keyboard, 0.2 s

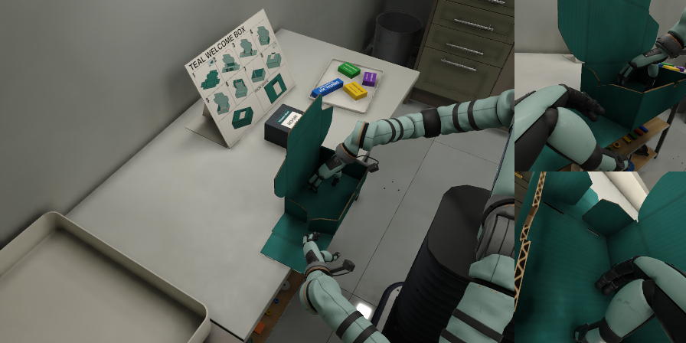R 196 1001 862, -4 100 8, -93 -1 -36, 51, tips 11 7 104, 18 70 105, 3 70 105. L 177 983 644, 57 57 60, 67 11 -74, 57, tips 13 -5 105, 17 -74 106, 4 -74 105. Base. Camera 1860, 0 73 68, 100 0 0

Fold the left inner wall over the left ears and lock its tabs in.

R> x2 thumb 0 -1 0 index 0 1 0 L> a1 f1 w30 k1 e2 j1
